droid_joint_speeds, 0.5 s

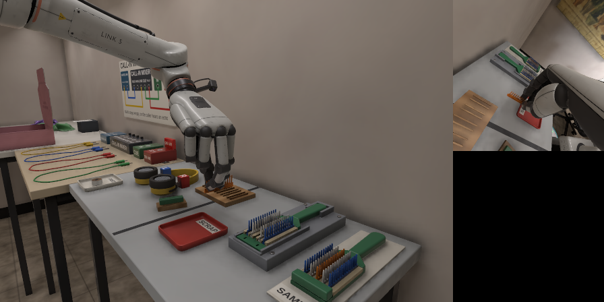R joints 2 19 86 -69 104 75, 604 -161 90, -3 -1 -100, -24 -97 1, 0, tips 21 57 176, 34 75 178, 9 75 178, -14 60 80, -31 60 72. Torso joints 309. Camera 157 -544 285, 77 60 -22, 61 -79 -2

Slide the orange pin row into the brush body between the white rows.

[0.32, -0.34, 0.47, 0.01, -0.32, -0.07, 1.00, 0.000, 0.000, 0.000, 0.000, 0.000, 0.000, 0.000, 0.000, 0.000, 0.000, 0.000, 0.000, 0.000, 0.000, 0.000, 0.000]
